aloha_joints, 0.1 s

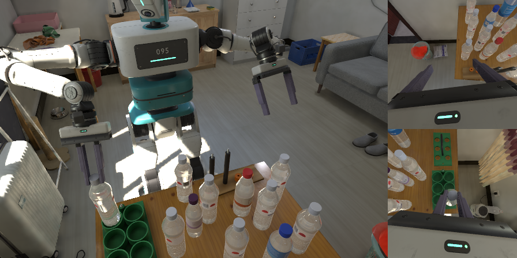R joints 120 66 -122 124 -110 69 70, 491 -312 945, 48 -8 -87, -16 -99 0, 29. L joints 27 75 -6 137 -114 95 54, 432 362 1009, 57 10 -82, 17 -98 0, 128. Torso joints 333. Base. Camera 1029 -178 1496, -74 25 -62, 33 94 -2
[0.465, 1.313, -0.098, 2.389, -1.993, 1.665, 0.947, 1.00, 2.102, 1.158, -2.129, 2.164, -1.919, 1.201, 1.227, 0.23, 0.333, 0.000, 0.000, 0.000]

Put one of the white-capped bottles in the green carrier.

[0.459, 1.316, -0.093, 2.391, -1.992, 1.662, 0.948, 1.00, 2.070, 1.157, -2.137, 2.170, -1.958, 1.181, 1.250, 0.00, 0.333, 0.000, 0.000, 0.000]
